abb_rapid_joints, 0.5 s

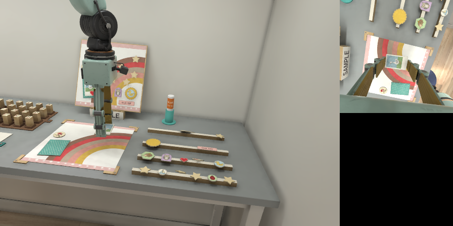R joints 41 34 119 -1 26 46, 527 -433 86, 1 -2 -100, -100 -7 -1, 81. Torso joints 121. Camera -198 -687 464, 92 3 -39, 6 -99 8
MoveAbsJ [40.9,34.0,119.1,-0.9,26.0,45.8], vmax, fine, tool0;
g_MoveTo 80.8;
Set_torso [120.6];

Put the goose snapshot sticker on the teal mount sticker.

MoveAbsJ [34.9,29.9,130.9,0.3,19.4,48.9], vmax, fine, tool0;
g_MoveTo 76.2;
